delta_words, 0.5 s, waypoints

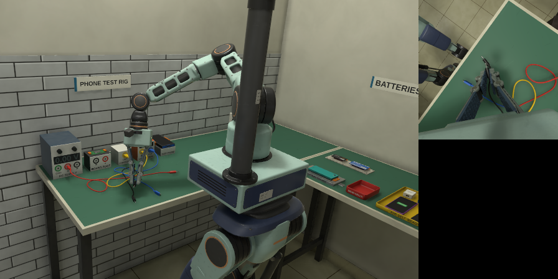R -223 589 1143, 1 94 -33, -100 0 -2, 10. Base. Camera 657, 3 34 94, 100 -8 0

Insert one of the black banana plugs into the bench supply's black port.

R left 47 up 13 away 18 cw 34 tipleft 1 close 5
